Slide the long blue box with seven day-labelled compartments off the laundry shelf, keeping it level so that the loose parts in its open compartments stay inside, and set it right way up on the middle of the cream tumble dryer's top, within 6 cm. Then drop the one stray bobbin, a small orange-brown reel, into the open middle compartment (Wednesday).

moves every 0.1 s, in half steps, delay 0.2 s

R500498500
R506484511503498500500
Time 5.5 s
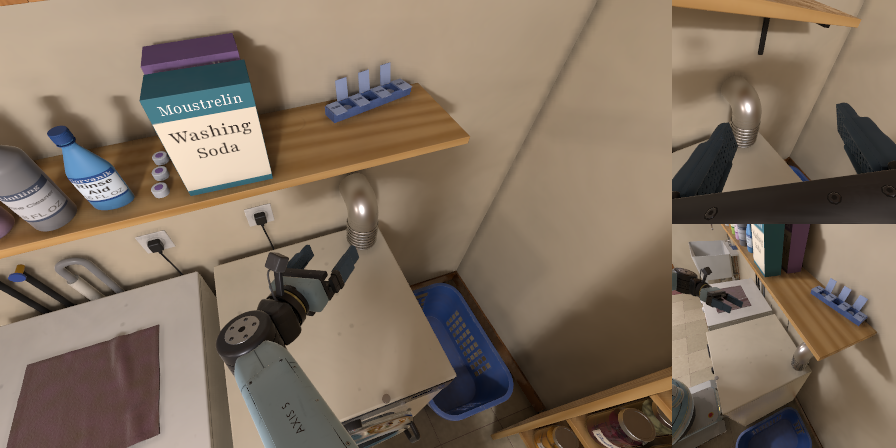C551 R499627340545523586584457467094e535572207

R515462527507494505494
R523438546513488510500
R526422559520482515495
R528416565522476518500
R526416566521472519495
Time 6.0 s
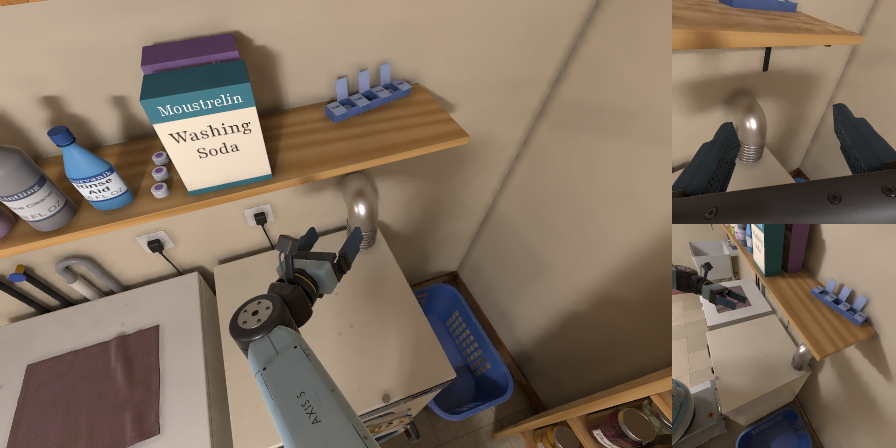C551 R503616349537518591589465471083e537572205

R525420570517470520500
R523424575514468520494
R523428577507466521500
R521434581500466518495
R515450563497472513500
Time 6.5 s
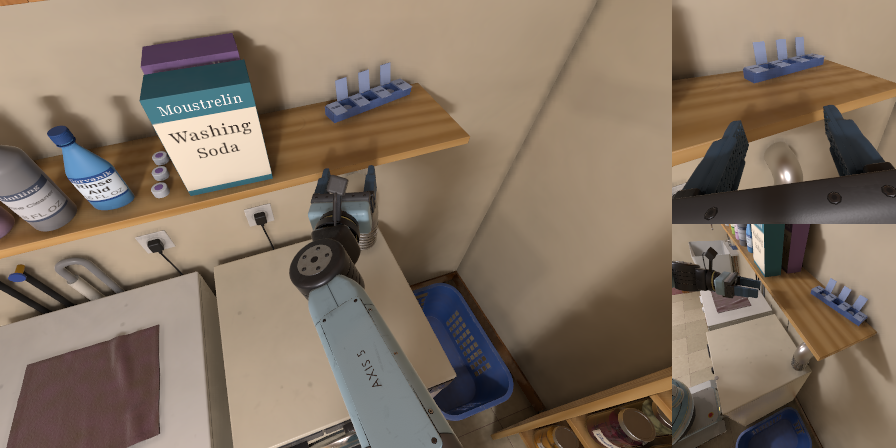C551 R509596368509509599599485493072e538572206

R508474532497484505500
R502488512497492503500
R501492507498496501500
R502494506
R502492506500498500500
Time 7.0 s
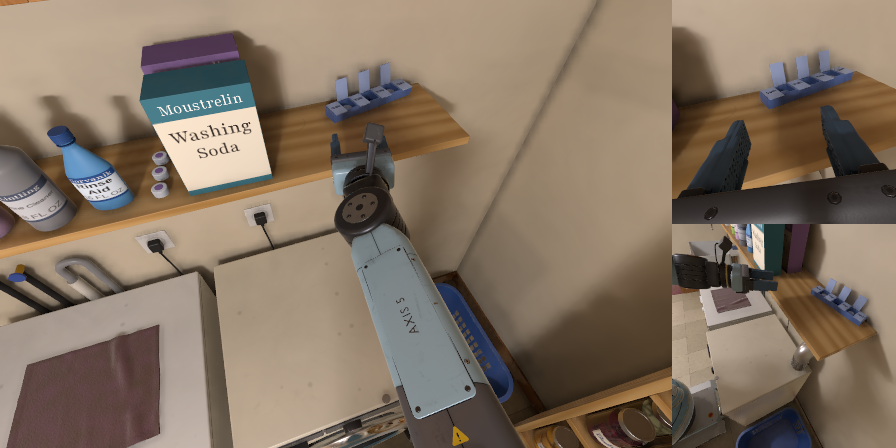C551 R511590378494512599599491507067e536572211

R502494509497496500500
R502494509
R501494507498496501500
R499494506498496501500
R501492507498496501500
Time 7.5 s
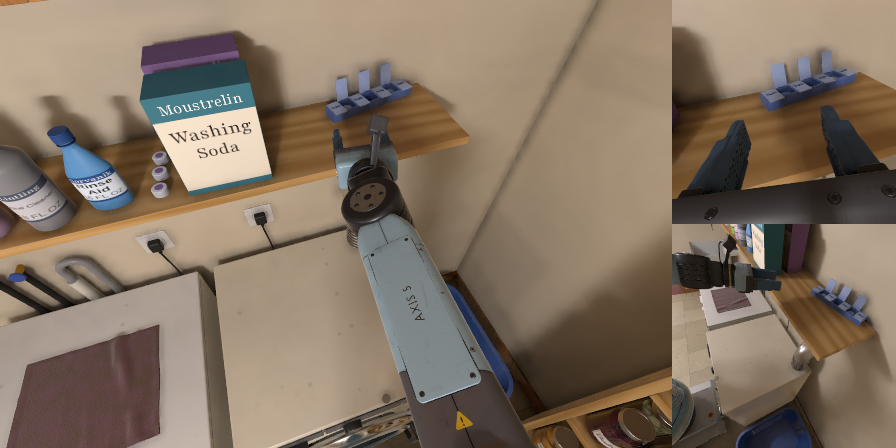C551 R512589380491514599599492510067e536572213

R499490506
R499488506500496500500
R499488506500496500500
R502494509498496501500
R504496507
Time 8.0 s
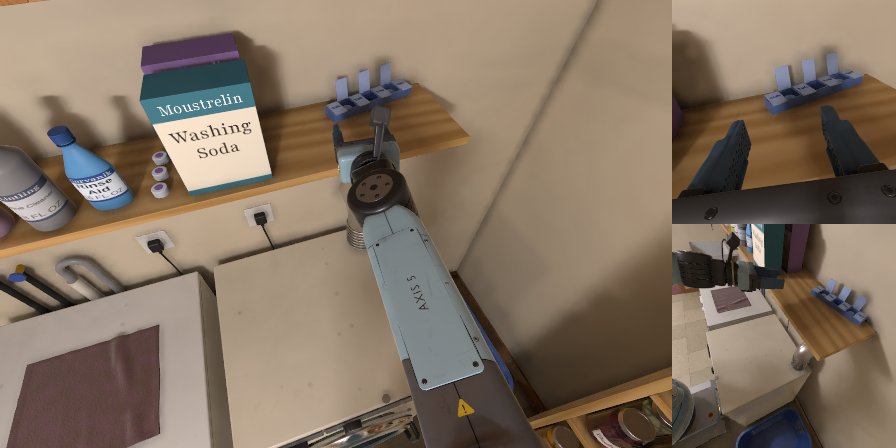C551 R512587382488515598599492513067e535572215

R506496508496498501500
R504496507
R504496507496498501500
R499494506
R502492506497498500500
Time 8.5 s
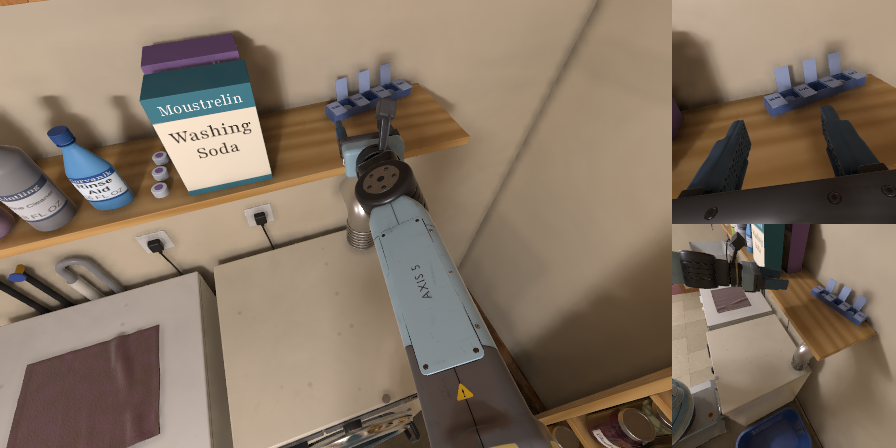C551 R512587384485516598598494516067e534572217

R500490513496496501495
R506486539487486500500e504506549
R511486569479476499490
R518488597469468497500
R524496620462462495496
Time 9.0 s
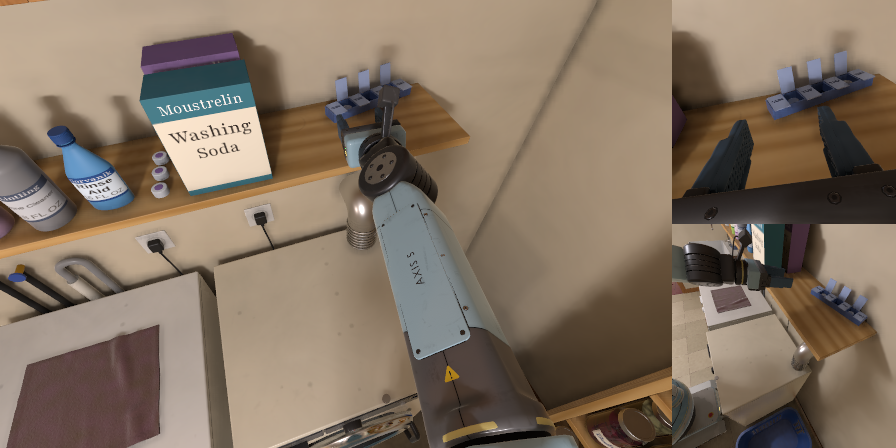C551 R512586389480521596597494522057e533572222

R530508624461464493500
R525518602468472493500
R505512571478476492500
R511520569481482493497
R508518556488488495500
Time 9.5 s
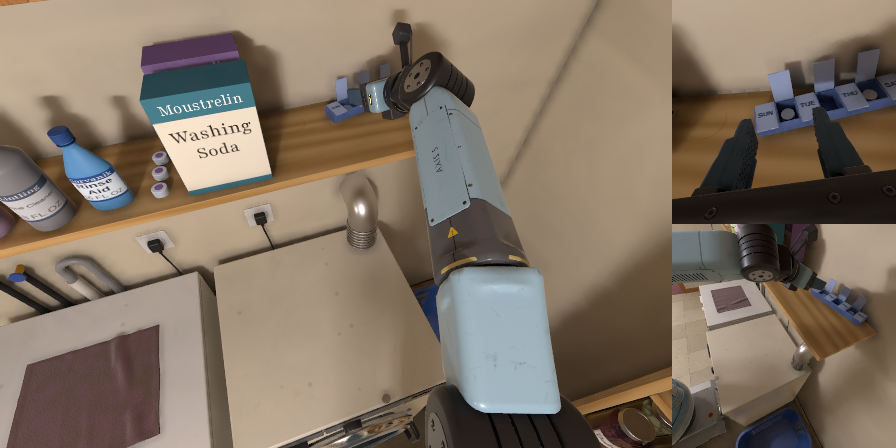C551 R517588416458548577588499548053e538584262

R504514543493494498500
R505504522
R501500507
hold
hold
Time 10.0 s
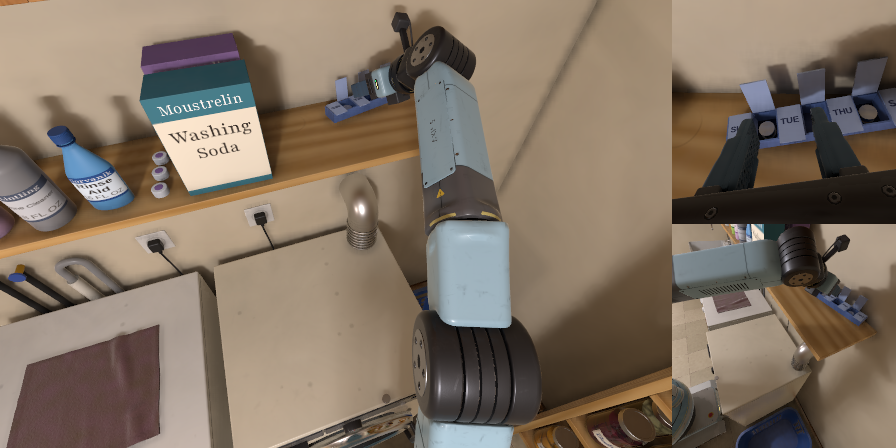C551 R518592425455555571585500553050e539594278

hold
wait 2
R500494497
R500492497
hold
hold
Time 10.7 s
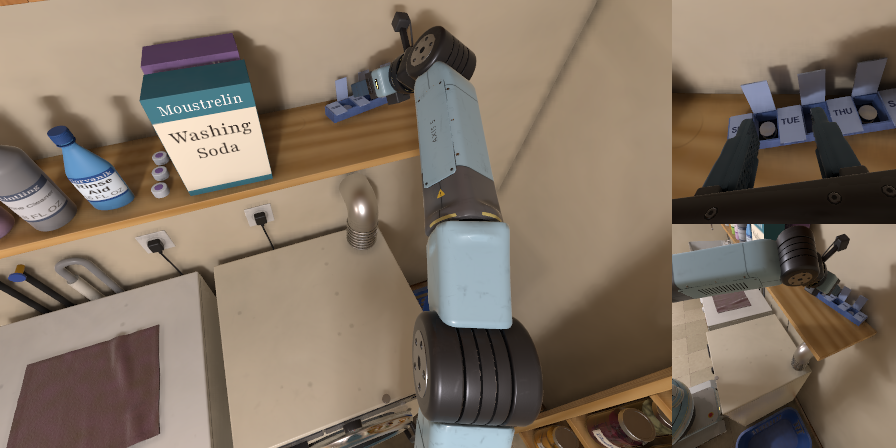C551 R518591425455554571585500553050e539594278

R495514512
R489532525500500500497
R486542533
R487534529
R489530522
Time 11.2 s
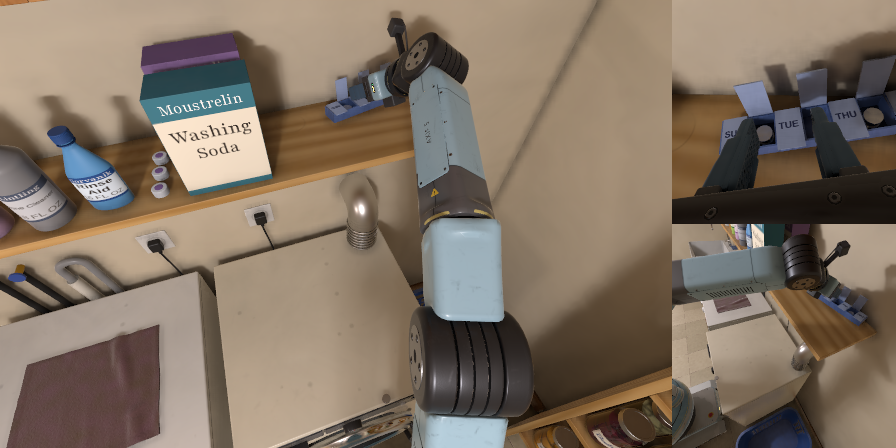C551 R516597430456554571585500553048e538596281

R492524515
R495508504
hold
hold
R502496499500500500460
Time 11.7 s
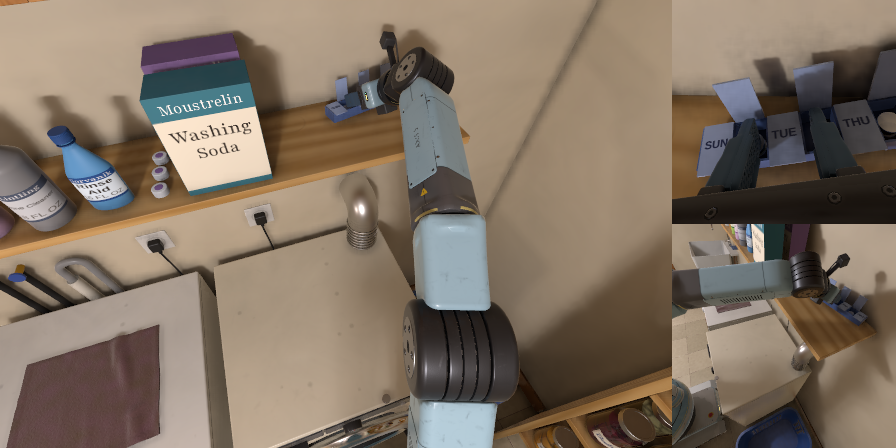C551 R514602433456554571585500553047e537598284

R502498499500500500460
R500498497500500500460
R499496498500500500460
R499496498500500500466
R502496499
hold
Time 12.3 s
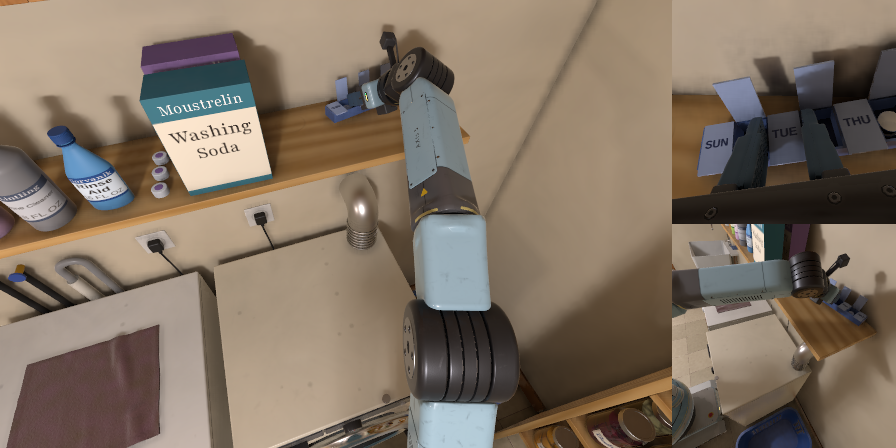C551 R514603433456555571585501553033e537598284

R502492499
hold
hold
hold
R506496479502502499500
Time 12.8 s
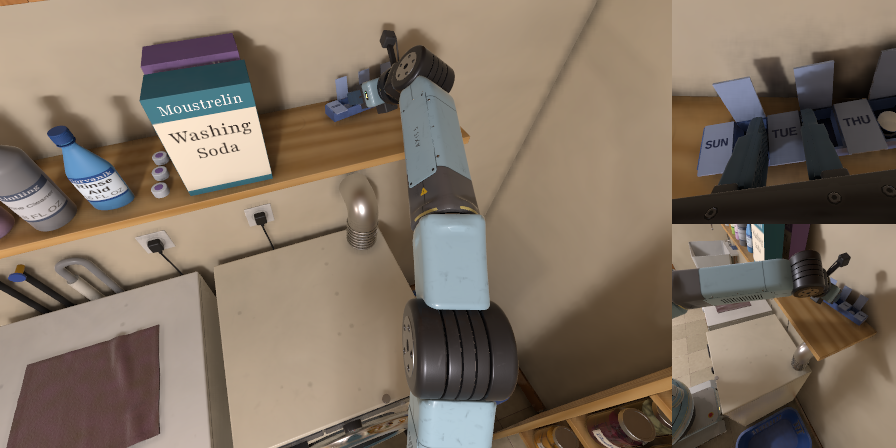C551 R514602433456555571585501553033e537598284

R515496459502504499500
R526492437500506500500e511448423
R532496426500508500500e511444410
R538494408500512500500e506440394
R541494399499512498500
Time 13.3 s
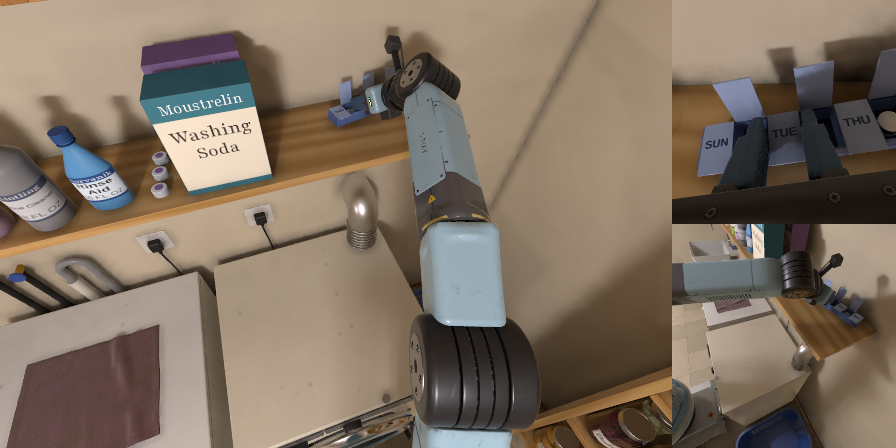C551 R518602424458554573587500550033e539588270

R544496393499512498500
R544496393499514498500
R543494392500514500500
R543496395500512500500
R542498403499510498500
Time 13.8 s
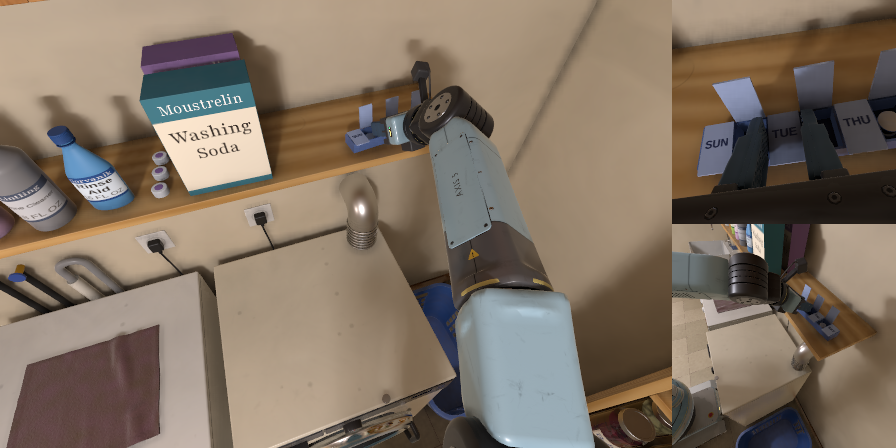C551 R529602398467554577592500539033e538576239

R532500414497510500500
R516512425
R495526434500498500500
R470548442500490500500
R451566447499484498500
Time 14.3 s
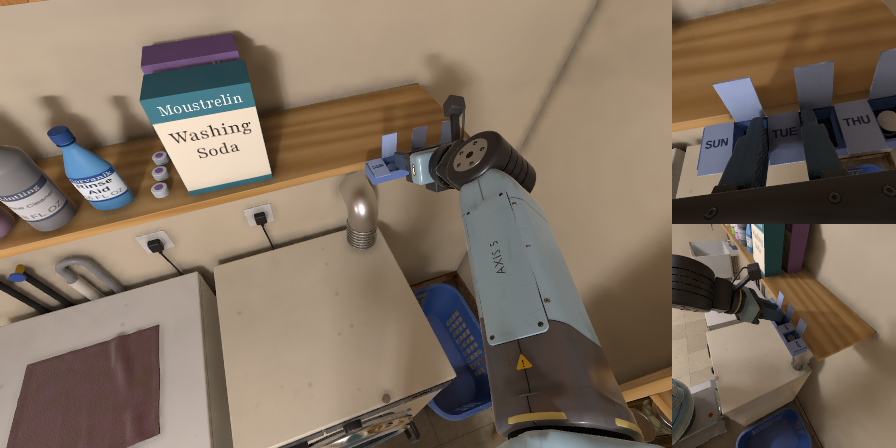C551 R536604374473554580595500532033e537572216

R438578453499478498500
R436584460500476500500
R435588466500474500500
R435588468500472500500
R437592471500470500500
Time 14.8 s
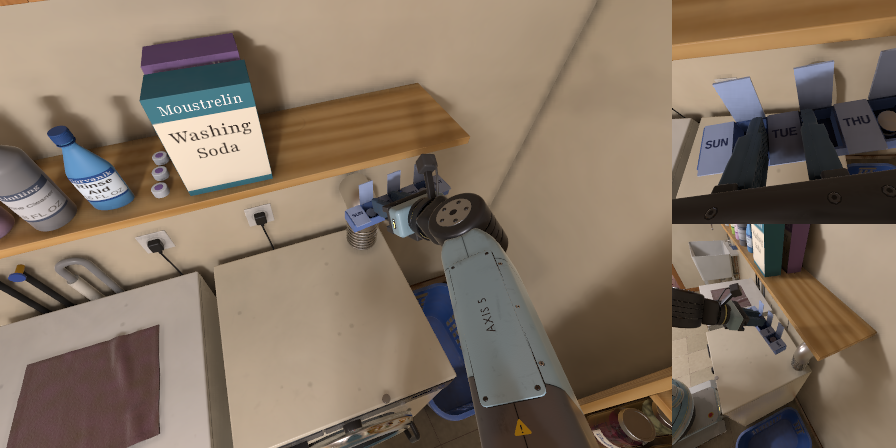C551 R522624362460554574588500548033e536572210

R439594473500470500500
R441596476500470500500
R441596476500470500500
R445598478500470500500
R449598480500470500500
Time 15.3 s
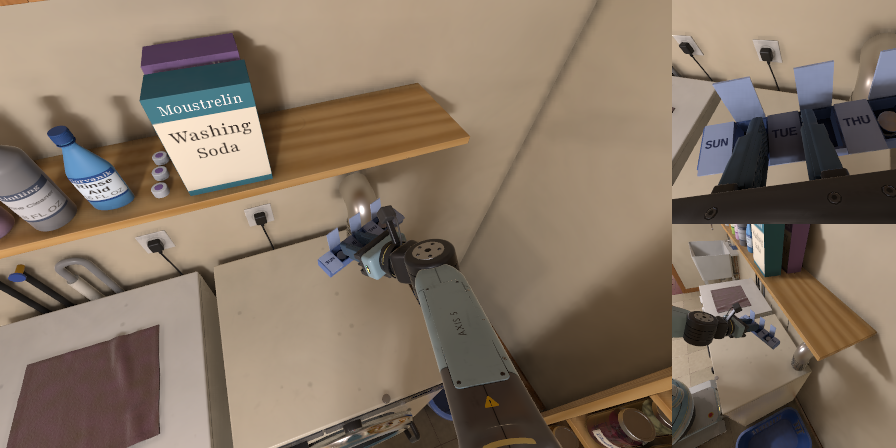C551 R505649355442554561572500569033e536572220

R453600481500468500500
R456602482500468500500
R460604484500470500500
R464606485500472500500e505528597
R470608486498474501500
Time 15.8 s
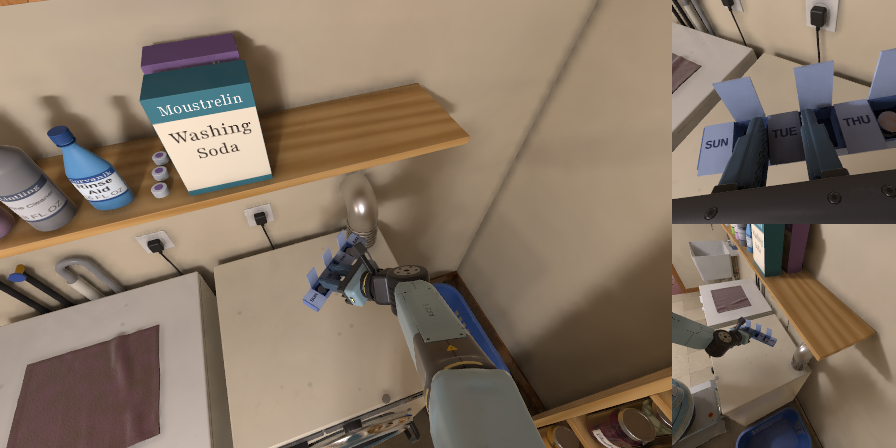C551 R492677350427554542550500587033e535576241

R474606488498474501500
R477602488500476500500
R482598491502480499500
R488588492500486500500
R493576495500490500500
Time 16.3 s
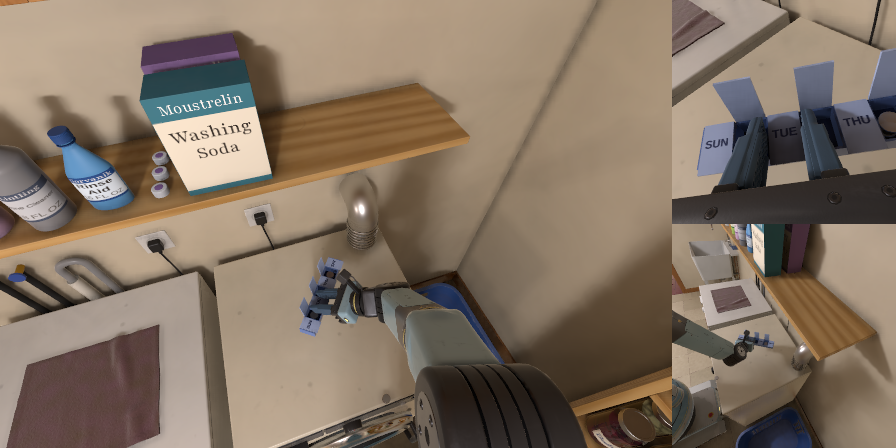C551 R485706347419554524528500596033e536587268

R496562495
R497552497
R499538498
R500526500500500500512
R502512499
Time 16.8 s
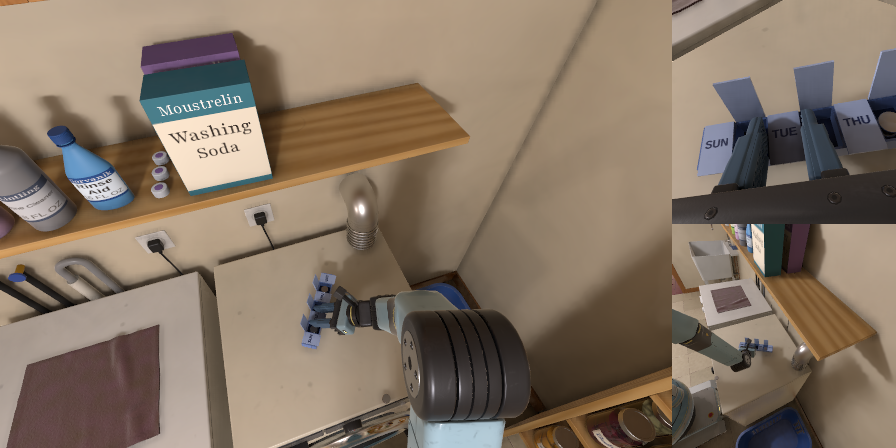C551 R483725346418554519522500598033e536596282

R502502499
hold
hold
hold
R512474495
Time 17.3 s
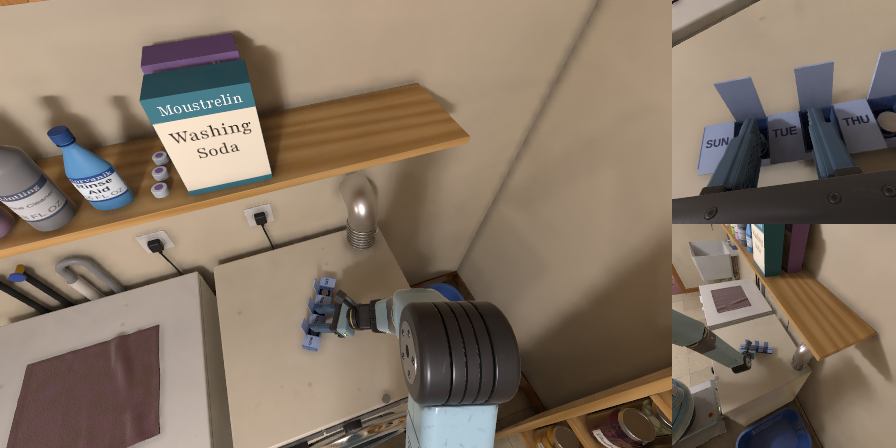C551 R483727346418554519522500598045e537597283

R527450488
R545444470500498500500
R561456452499494498500
R574470433499492498500
R577480423499492498500
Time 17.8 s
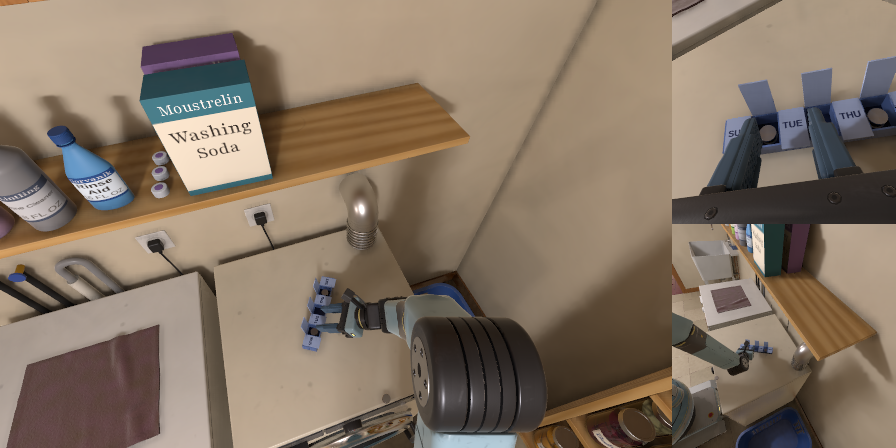C551 R492718341418555517521500598045e540590273

R580488418499492498500
R580492415499490496500
R579498414496490493500
R578502412497490490500
R578506415497490487500
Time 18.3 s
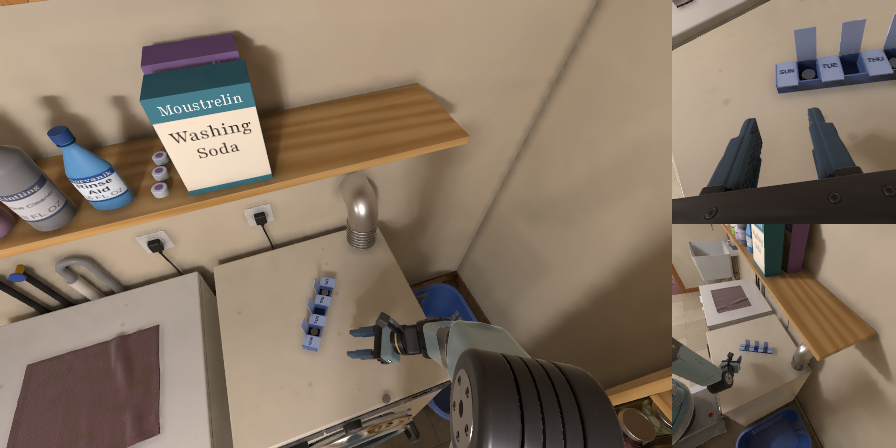C551 R513715319419557511514501599045e546584261

R573508419499490486500
R564510426500490484500
R553514435500492484500
R537516451500494487500
R523516462499496493500
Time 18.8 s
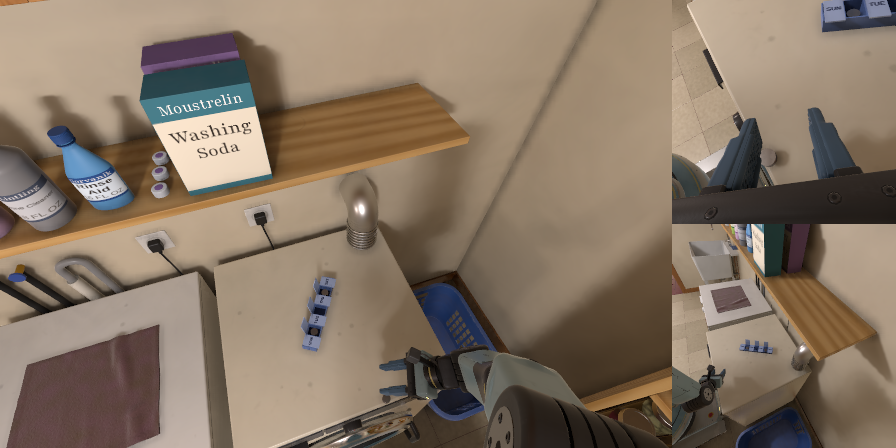C551 R530718299426567505506500600045e549580251

R512510480499496496500
hold
hold
hold
hold
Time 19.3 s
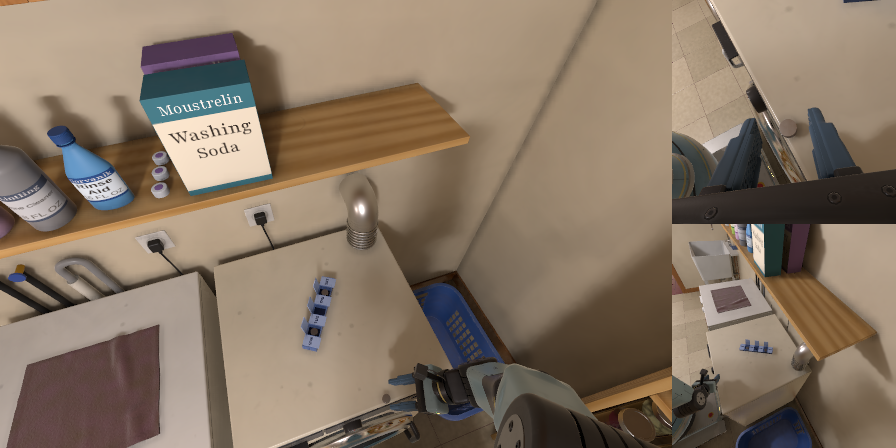C551 R533721294429570503504500600045e550580250

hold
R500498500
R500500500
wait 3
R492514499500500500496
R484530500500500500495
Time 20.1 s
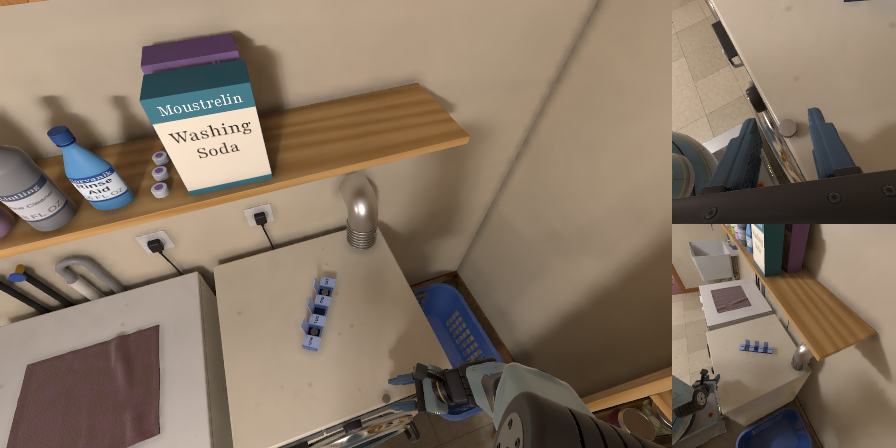C551 R533721295429570503504500600045e550580250

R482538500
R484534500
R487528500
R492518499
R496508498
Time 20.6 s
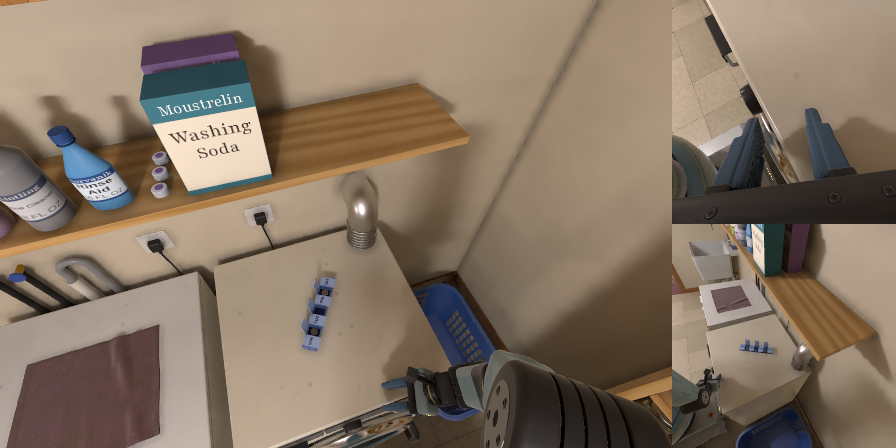C551 R529730295428570502503500600040e552584260

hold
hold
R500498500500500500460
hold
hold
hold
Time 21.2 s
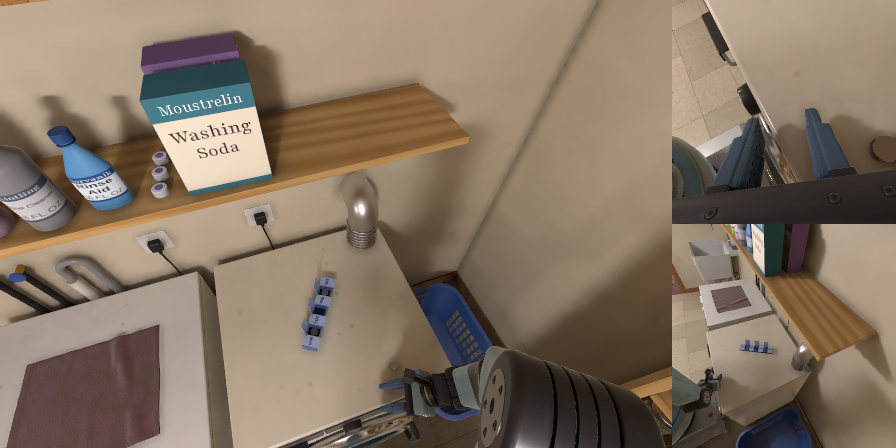C551 R529731295428570503504500600040e552585261

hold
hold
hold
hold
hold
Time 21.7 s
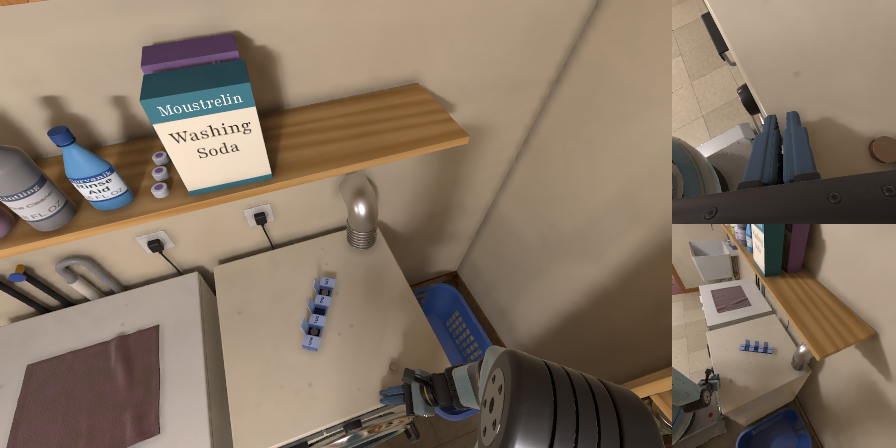C551 R529731295428570503504500600000e552585261

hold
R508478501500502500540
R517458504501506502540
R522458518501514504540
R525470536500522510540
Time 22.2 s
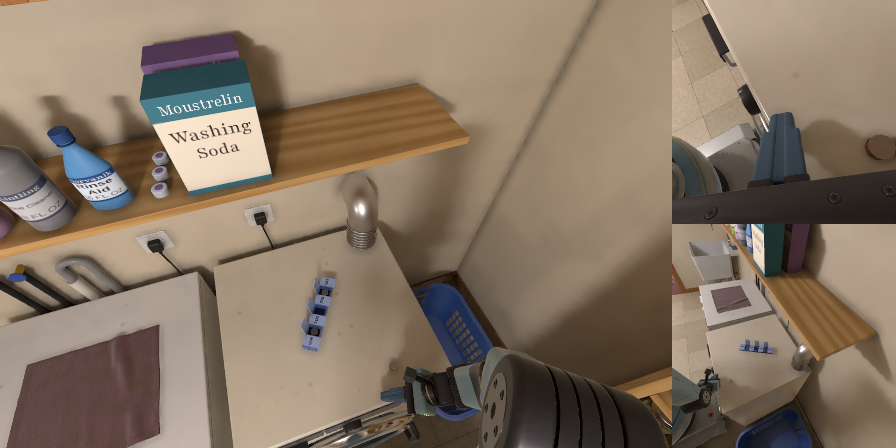C551 R530727295428570504506500600000e551583257

R527478545500528510536
R528480547502530509500
R524484545502528506500
R523486543501524504500
R518490540503516503500
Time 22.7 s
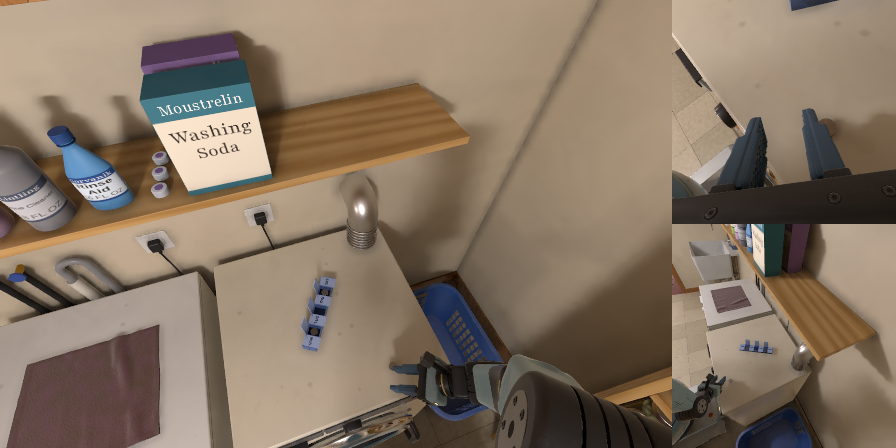C551 R537722306427564522529500596044e554583255

R515494534501506502500
R509496521
hold
hold
hold
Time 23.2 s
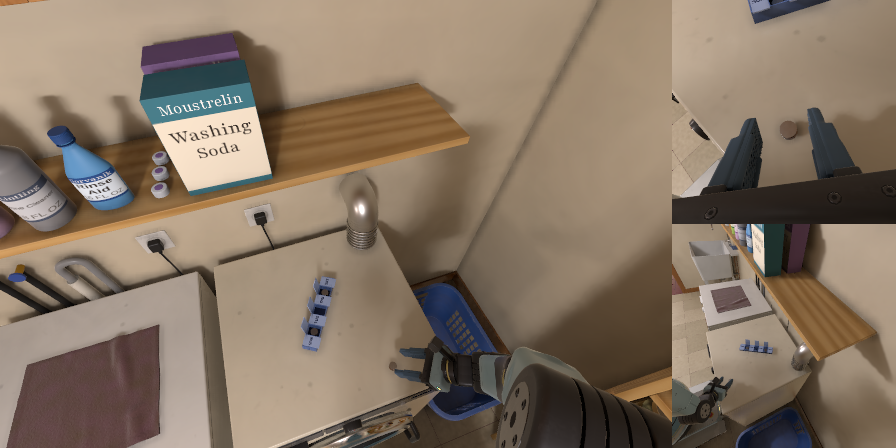C551 R540720314427563527535500594044e555584257

R491516502500500500497
R481532505500500500496
R478538508
R481532505
R485528504
R491520502
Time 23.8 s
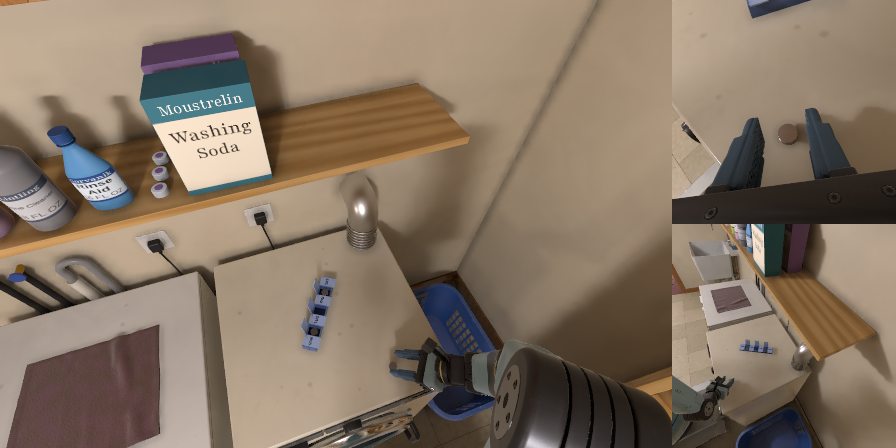C551 R537727315427563527535500594040e556587264

R497510500
R500502500
hold
R500498500500500500460
hold
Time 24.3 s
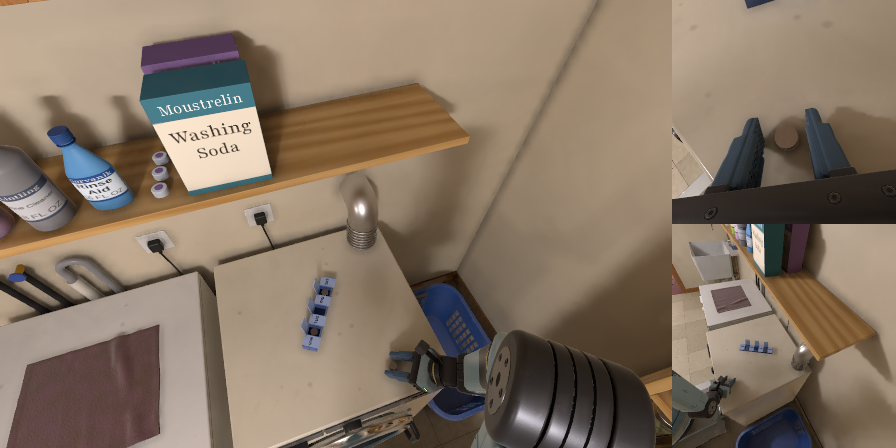C551 R535731315427563527535500594040e557589268

hold
hold
hold
hold
hold
hold
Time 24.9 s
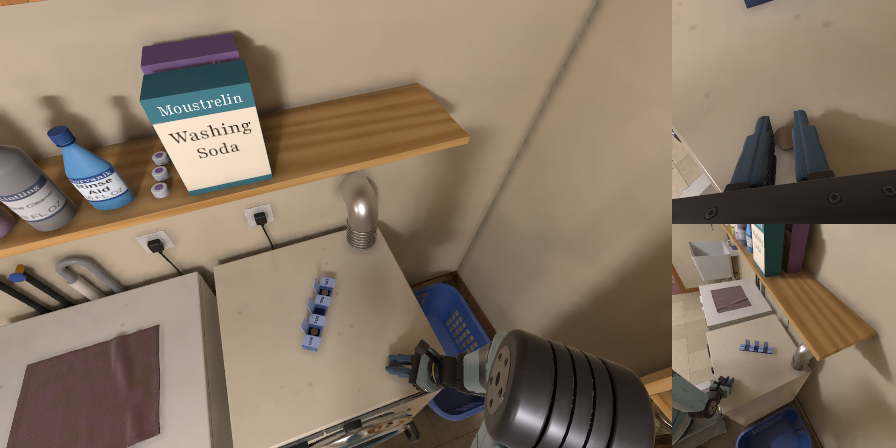C551 R535731315427563527535500594020e557589268

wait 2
R489480509
R474464522501498502500
R450458536503496503500
R433464551502496506500
R424470558501494504500
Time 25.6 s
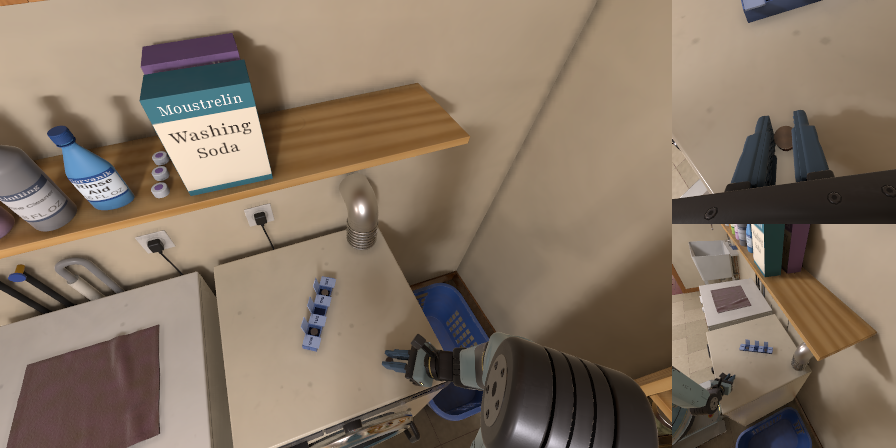C551 R529726320426562526534500594020e553587265

R420476564501494504500
R417482563501492502500
R417486563502492499500
R416490562500492497500
R419494562499494496500
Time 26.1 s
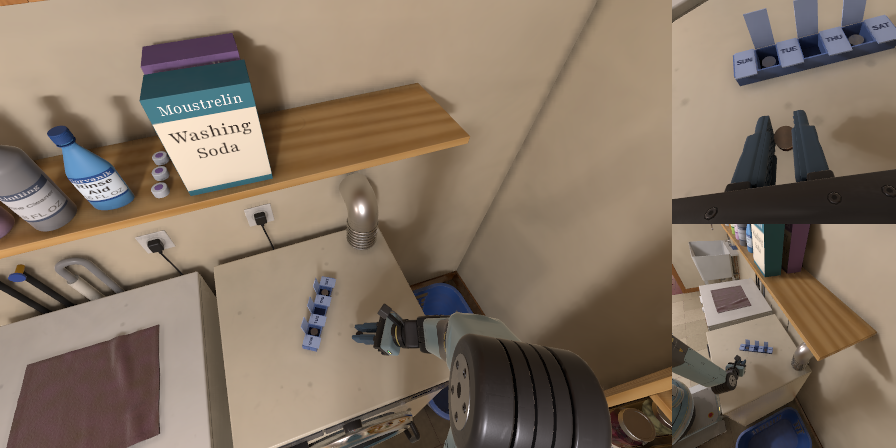C551 R508721336424561521527500596020e545588269

R424500558500494497500
R431502549500496497500
R444508542502498499500
R453510531502498499500
R469514523
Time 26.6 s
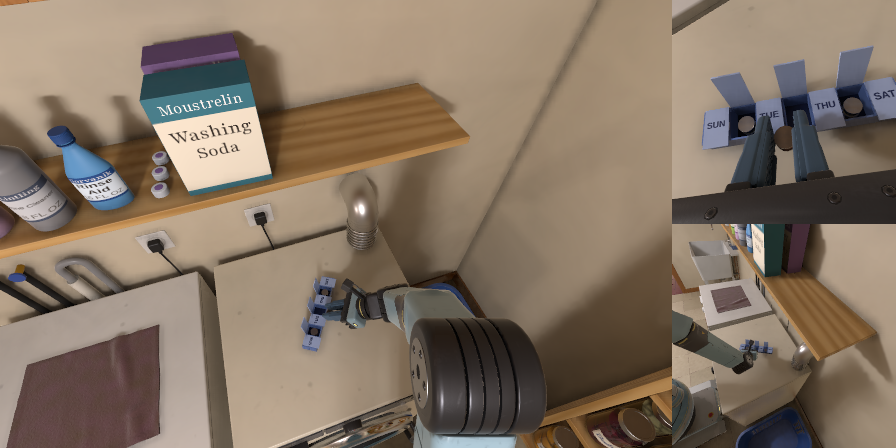C551 R489721351424563517522500597020e537593277

R481514511500500500500
R491508505
hold
hold
R502498499500500500511
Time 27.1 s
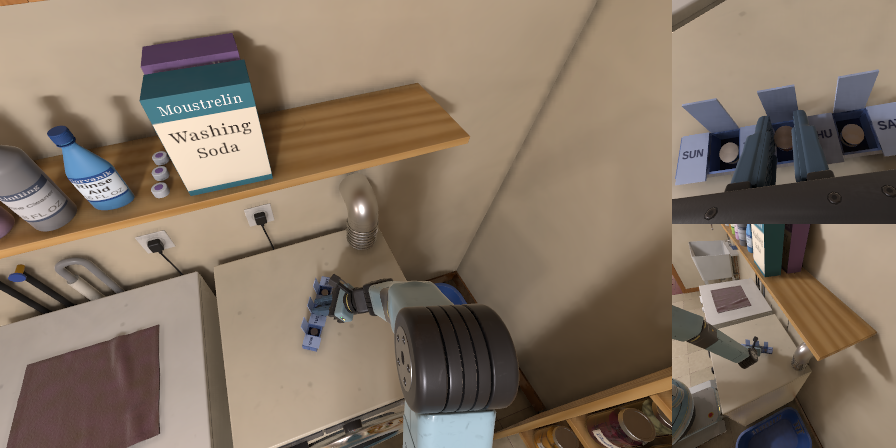C551 R484725354424563517522500598020e535596281

hold
hold
hold
R502492499500500500510
R513474497
R526454494500500500519
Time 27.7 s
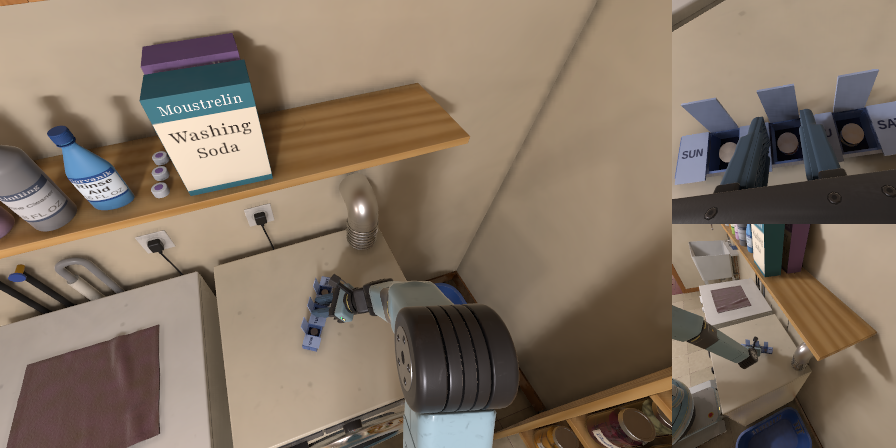C551 R484724354424563517522500598040e535596281

R544440490
R557434487500500500523
R560436484
R555446485500500500513
R548456489
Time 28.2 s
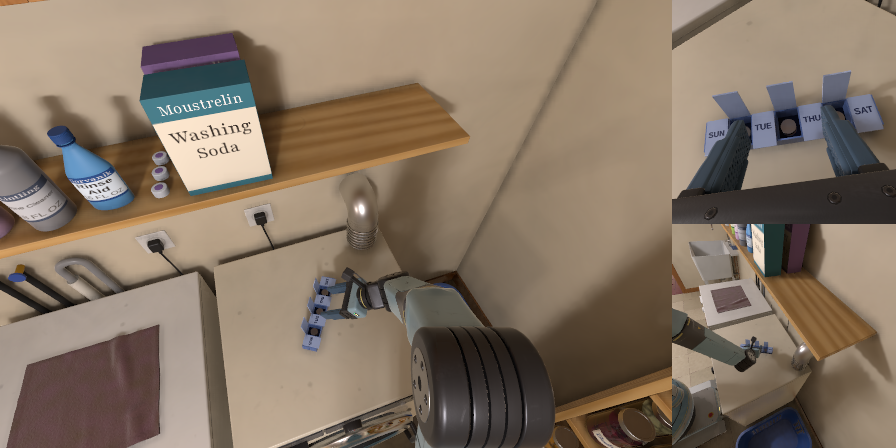C551 R495710352424563517522500598073e538588269

R536464491
R522478495
hold
hold
hold
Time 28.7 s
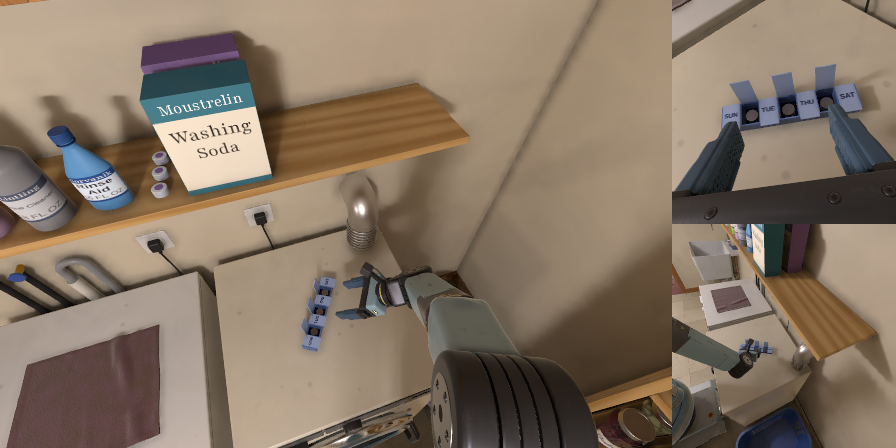C551 R504703350425563517522500598080e540585264

hold
hold
hold
hold
hold
